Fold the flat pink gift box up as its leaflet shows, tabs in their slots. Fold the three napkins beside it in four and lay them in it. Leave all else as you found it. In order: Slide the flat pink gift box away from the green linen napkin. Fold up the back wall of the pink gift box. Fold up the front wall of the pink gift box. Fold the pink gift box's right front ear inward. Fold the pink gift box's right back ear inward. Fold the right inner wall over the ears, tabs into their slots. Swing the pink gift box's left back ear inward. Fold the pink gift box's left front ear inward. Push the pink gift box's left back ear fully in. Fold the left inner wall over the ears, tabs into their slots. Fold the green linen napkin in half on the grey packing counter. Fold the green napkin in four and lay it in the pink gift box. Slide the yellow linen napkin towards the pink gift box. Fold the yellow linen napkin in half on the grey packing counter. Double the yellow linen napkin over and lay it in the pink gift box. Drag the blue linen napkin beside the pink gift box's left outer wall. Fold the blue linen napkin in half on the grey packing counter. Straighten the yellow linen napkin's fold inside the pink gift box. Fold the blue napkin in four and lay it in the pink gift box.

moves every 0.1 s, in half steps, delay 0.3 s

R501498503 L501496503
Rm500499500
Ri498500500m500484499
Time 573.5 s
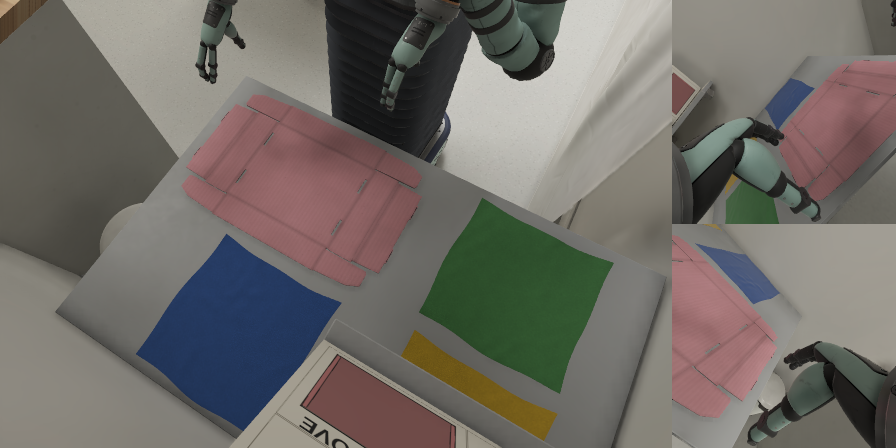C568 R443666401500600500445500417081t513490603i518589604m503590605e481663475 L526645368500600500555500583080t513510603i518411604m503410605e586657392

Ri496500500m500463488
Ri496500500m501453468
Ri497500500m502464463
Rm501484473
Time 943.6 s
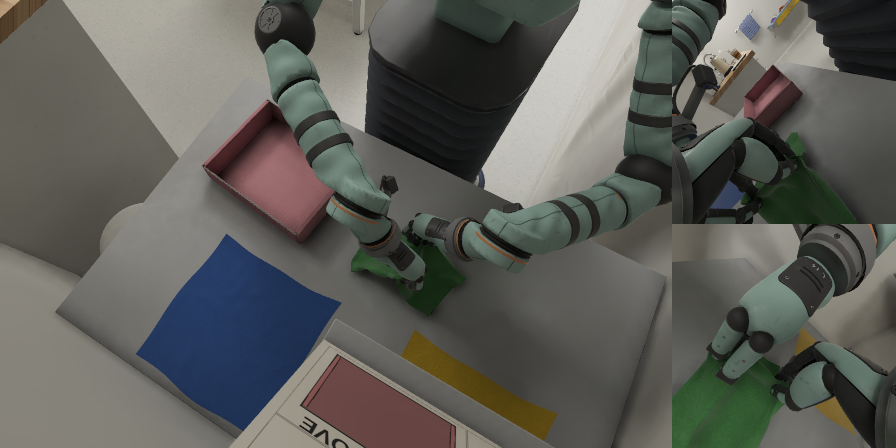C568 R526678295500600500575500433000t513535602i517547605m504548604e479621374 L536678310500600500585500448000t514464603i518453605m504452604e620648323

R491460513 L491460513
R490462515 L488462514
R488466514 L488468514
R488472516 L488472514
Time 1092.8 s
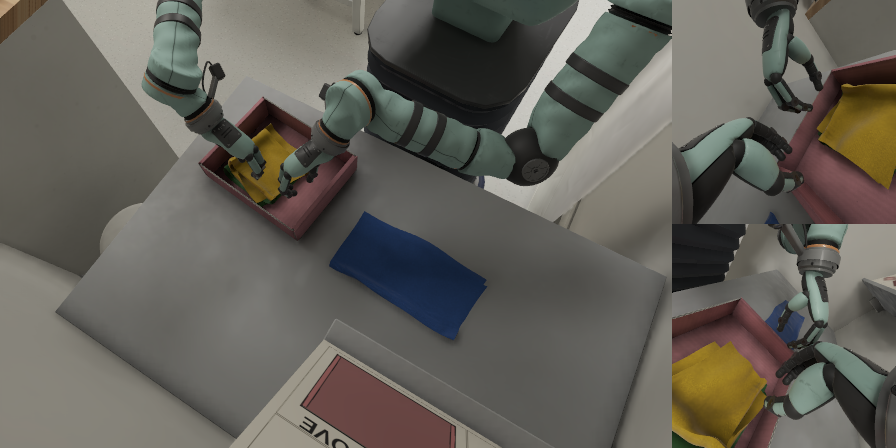C568 R458673344500600500578500437027t513519604i518559605m503559605e441625428 L483675335493600495586508550027t513480604i518441605m503441605e579649330

R544496461t500499500i500501500m500501500 L550498480502530496500t500501500i500499500m500499500e552476452
R546496460500502500500t500499500 L551498478501530498500i500499500
R549496459t500499500i500501500 L551498478501530498500t500502500i500499500m500499500
R550498458t500499500 L551502478502532496500i500499500m500499500
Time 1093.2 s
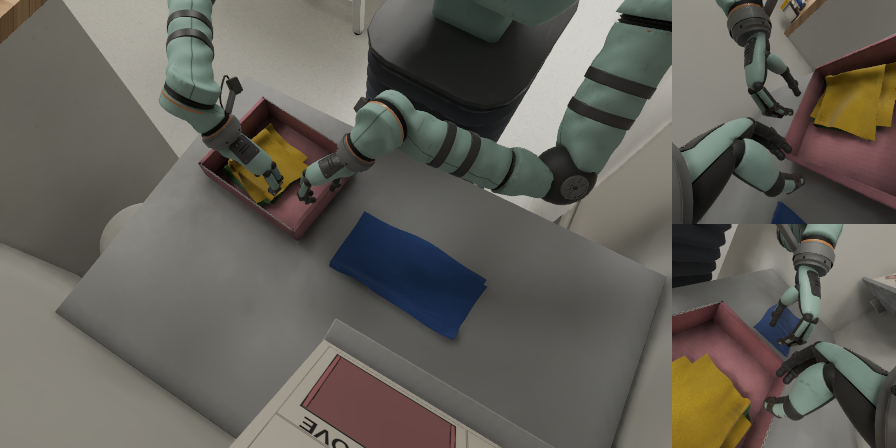C568 R467673336500600500577500437029t512518604i518560606m503561606e443626419 L493674331495600498595506531029t513481604i518440605m503440605e591646321

R550500458t500498500i500501500m500501500 L549504477500532496500i500499500m500499500
R550502458500502500500 L549506477499530497500m500499500
R550500458i500501500 L548508479501530498500t500501500i500499500m500499500
R552500458497502501500 L548508479502530496500m500499500
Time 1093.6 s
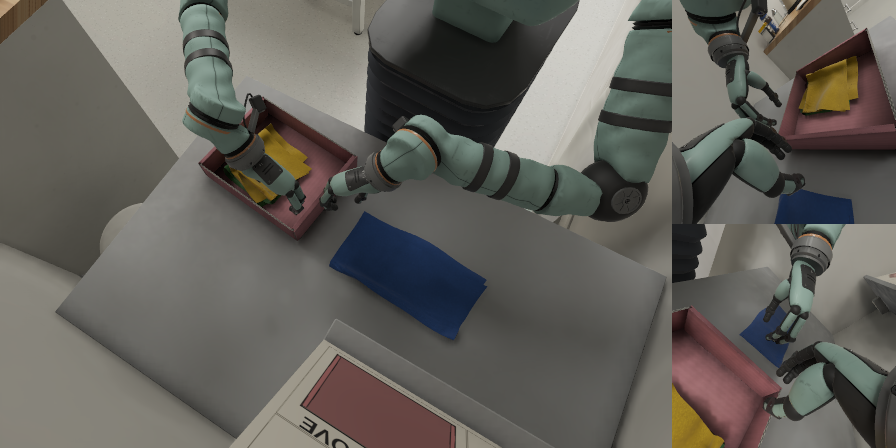C568 R478673326500600501577500436031t512518604i518561606m503561606e448627409 L505675326496600499600504507031t512483604i518439605m503439605e603640313

R551502460497502501500i500501500m500501500 L547510476500530496500t500501500i500499500m500499500
R550504462 L545512477499530497500m500499500
R552504463500502500500t500499500i500501500 L542512478501528498500t500501500i500499500m500499500
R551502465 L542512478501524498500
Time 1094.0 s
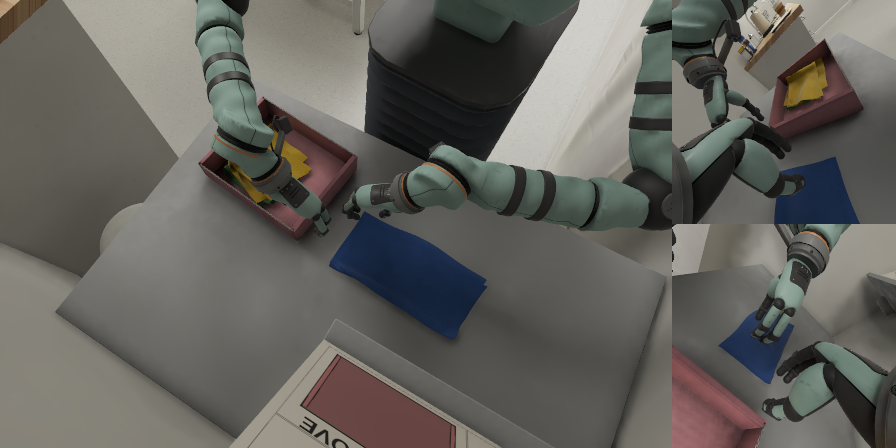C568 R489674316500600500576500435034t512516604i518562606m503562606e454628399 L515677321498600500599502484033t512484604i518438605m503438605e612633308

R550504467497502501500 L540512477499522497500
R549508468 L536516477499520497500
R548510470500502500500 L532520480500518500500
R545512473500504500500 L532522480500514500500
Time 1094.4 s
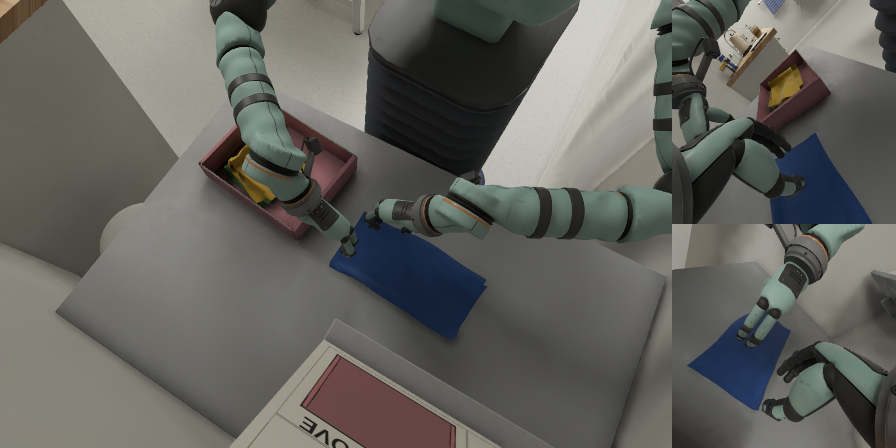C568 R500675308500600501575500434035t512516604i518563606m503563606e462628390 L525681315499600500594501465035t512484604i518437605m503437605e619629306

R544514475 L529524481498512499500
R541516476498502499500 L525522486498512499500
R538518476498502499500 L521518488500510500500
R535518479 L512510493501506498500
